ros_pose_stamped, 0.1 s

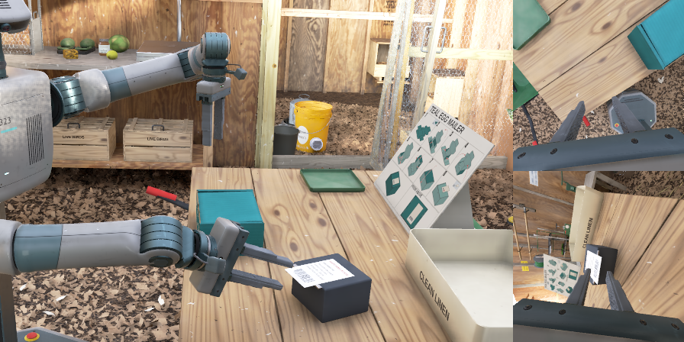R 893 -198 943, 60 68 -42, -28 -31 -91, 36. L 502 338 1011, 0 -1 -100, 0 -100 1, 64. Base. Camera 1197 -1180 1510, -33 88 -33, 93 36 5
right_pose: {position: {x: 0.8934, y: -0.1982, z: 0.9434}, orientation: {x: -0.787, y: 0.302, z: -0.190, w: 0.503}}
right_gripper: {position: 0.0360}
left_pose: {position: {x: 0.5020, y: 0.3381, z: 1.0109}, orientation: {x: 1.000, y: 0.001, z: 0.000, w: 0.004}}
left_gripper: {position: 0.0638}
base: {forward: 0.0000, left: 0.0000, turn_left: 0.000}

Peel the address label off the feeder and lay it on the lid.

right_pose: {position: {x: 0.9025, y: -0.1885, z: 0.9382}, orientation: {x: -0.787, y: 0.303, z: -0.190, w: 0.503}}
left_pose: {position: {x: 0.5022, y: 0.3380, z: 1.0108}, orientation: {x: 1.000, y: 0.001, z: 0.001, w: 0.004}}
